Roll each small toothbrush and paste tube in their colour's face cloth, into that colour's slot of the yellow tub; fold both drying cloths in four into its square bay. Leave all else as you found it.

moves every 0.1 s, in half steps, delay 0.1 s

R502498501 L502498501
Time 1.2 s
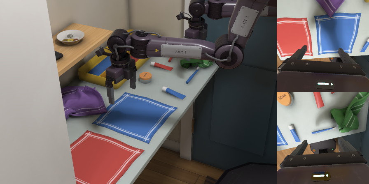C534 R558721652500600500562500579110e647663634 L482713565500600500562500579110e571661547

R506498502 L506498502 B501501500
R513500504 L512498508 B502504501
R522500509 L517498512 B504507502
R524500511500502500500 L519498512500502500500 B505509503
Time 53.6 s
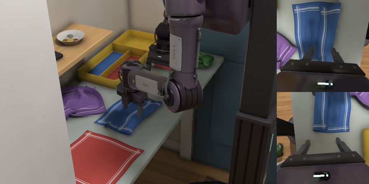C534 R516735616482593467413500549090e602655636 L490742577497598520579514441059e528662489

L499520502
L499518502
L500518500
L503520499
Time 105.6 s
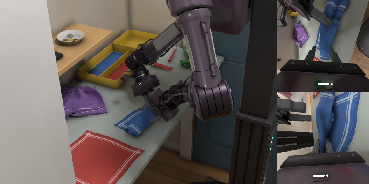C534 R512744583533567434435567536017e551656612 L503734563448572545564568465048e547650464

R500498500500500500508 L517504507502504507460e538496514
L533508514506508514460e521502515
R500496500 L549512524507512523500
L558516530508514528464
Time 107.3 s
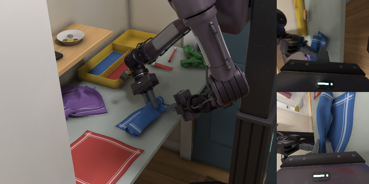C534 R511743583533567434435567536016e551656612 L524744585439553559538585463000e559656489

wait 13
L495504503
L487508509
L484510512
L484512510
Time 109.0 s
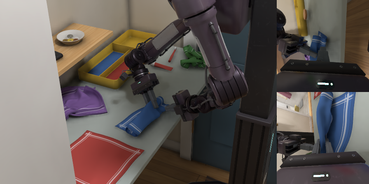C534 R511743583533567434435567536016e551656612 L522745586439553559538585463000e558657491

L484510510
L487508509
L489504503
L491502495
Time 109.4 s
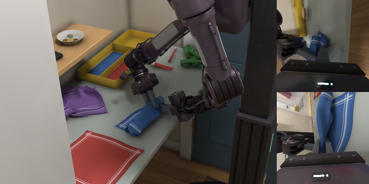C534 R511743583533567434435567536016e551656612 L519747589439553559538585463000e556658494

L493500489
L493498489
L493498489
L493500489
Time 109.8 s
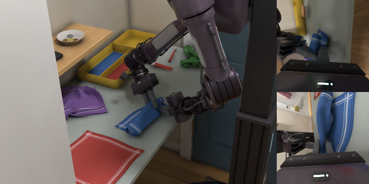C534 R511743583533567434435567536016e551656612 L517747587439553559538585463000e555658492

L493500489
L493498489
L493498489
L492500491
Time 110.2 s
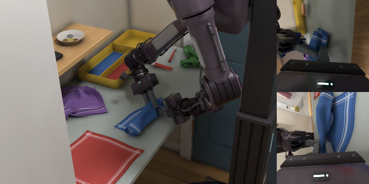C534 R511743583533567434435567536016e551656612 L515747585439553559538585463000e554658490

L495500494
hold
hold
hold
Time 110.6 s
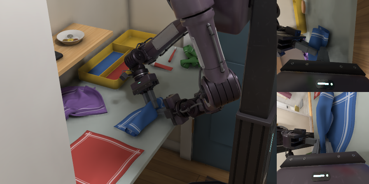C534 R511743583533567434435567536016e551656612 L514747584439553559538585463000e554658489

L508494494
L512490489
L515488486
L517486484
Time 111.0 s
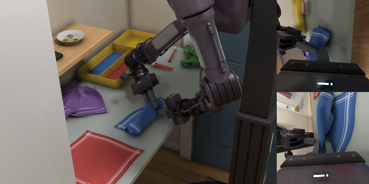C534 R511743583533567434435567536016e551656612 L516746583439553559538585463000e555657487

L518486483
L515486486
L512490489
L509492492
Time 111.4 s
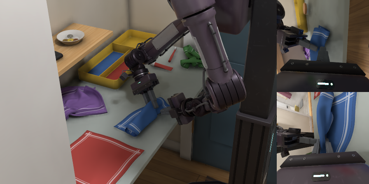C534 R511743583533567434435567536016e551656612 L519743579439553559538585463000e557655483

hold
hold
hold
R503498499500500500536
hold
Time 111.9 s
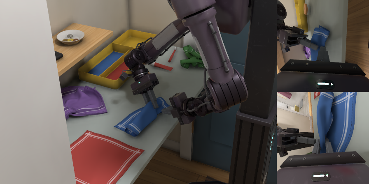C534 R511743583533567434435567536016e551656612 L520742579439553559538585463000e557655483

hold
hold
hold
R500498500
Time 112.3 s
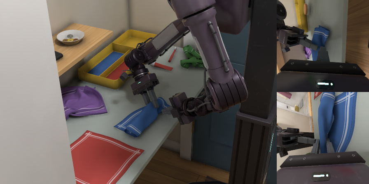C534 R511743583533567434435567536036e551656612 L520742579439553559538585463000e557655483

hold
hold
hold
hold
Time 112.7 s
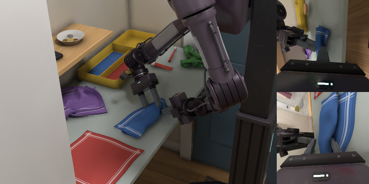C534 R511743583533567434435567536052e551655612 L520742579439553559538585463000e557655483

R491496508501500503500e499500496 L490494478497498495540
R478494516504500508500e497500497 L476488455493496489540
R470490524509500513500 L465484437491496482540
R465488533511500518500 L457480430489494480540
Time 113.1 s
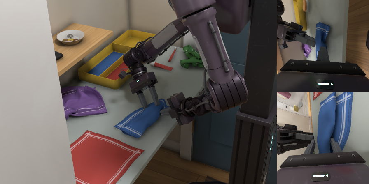C534 R507742586530570435432564537052e551656612 L516741572441558556544581461002e554652473

R470488537512500523500 L459482437486492477540
R479490540513500527500e535518469 L464486453485492474540
R486490540515500528500e542520459 L472490475484494472540
R490488539515500526500e542518465 L481492488482494471528
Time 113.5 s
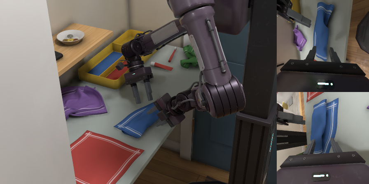C534 R501740594516580442423547543052e557659606 L507737560451574546560567456059e549648463

R498488541515500526500e545516470 L482494497482494471500
R507490544516500524500e551514472 L483496501482494469500
R519490546514500521500e553512472 L486494506484494470500
R528490544513500519500e552510474 L489494509484494472500
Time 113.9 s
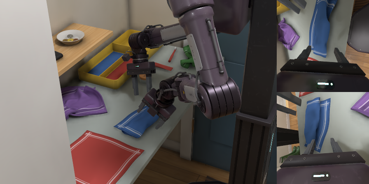C534 R501737604501588452416526547052e568662600 L503736560468589533575545452080e547650466

R533490542514500517500e551508478 L489494509482494471500
R533490542514500517500e554508487 L487494507482494471500
R530492539512500516500e553506498 L487494507484496472500
R527492535510500514500 L492494506487496475500
